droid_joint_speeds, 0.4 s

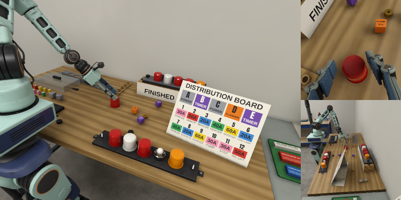R joints -51 51 -49 134 45 -8 30, 464 -124 78, 38 -58 -73, -84 -55 0, 63. Torso joints 435. Base. Camera -302 -611 558, 82 29 -49, 37 -93 8

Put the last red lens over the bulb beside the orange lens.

[0.95, -0.67, 0.30, -0.38, -0.57, 1.02, -0.56, 0.49, 0.000, 0.000, 0.000, 0.000]
